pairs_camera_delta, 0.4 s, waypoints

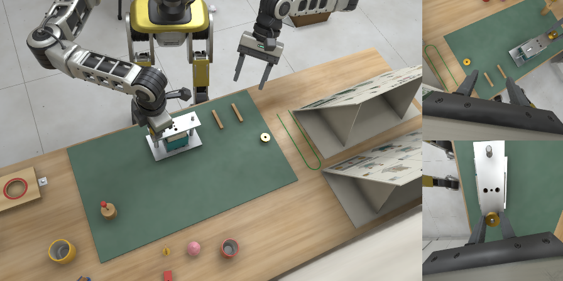R -153 -30 939, -10 44 89, 57 76 -32, 29. L 105 -166 961, -26 81 53, -94 -33 5, 62. Base. Camera 959, 10 -45 -89

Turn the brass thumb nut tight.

R: position x=+0 y=+1 z=+0 rotation rx=-5.2 ry=+22.7 rz=+46.1 grip=-29 | L: position x=+0 y=+0 z=+0 | base forward=+0 left=+0 turn_left=+0.0
